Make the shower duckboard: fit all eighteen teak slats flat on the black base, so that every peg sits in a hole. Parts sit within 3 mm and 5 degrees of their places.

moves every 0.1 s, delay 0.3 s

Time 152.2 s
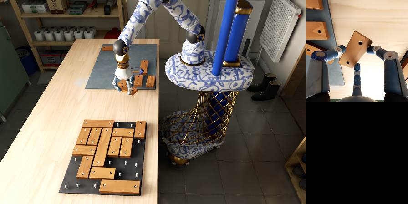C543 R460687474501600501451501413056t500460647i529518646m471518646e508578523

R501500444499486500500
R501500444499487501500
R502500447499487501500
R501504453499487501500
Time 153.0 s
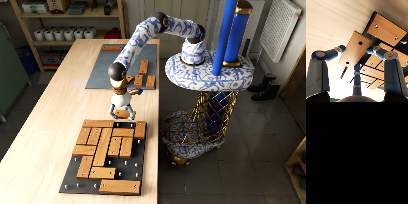C543 R461689427500600500490501401056t500460647i529518646m471518646e503603496

R500501498500500501500
R499499500
hold
hold
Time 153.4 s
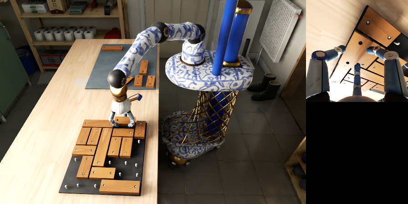C543 R462691421501600500496500400056t500460647i529518646m471518646e503612489

R500502499
R500505498i501495500
R500507498
R500506500
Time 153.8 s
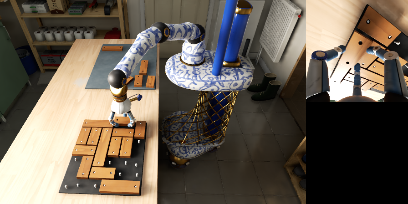C543 R461691421500600500496500400056t500460647i529518646m471518646e503612489

R500504500
R500502500
hold
hold
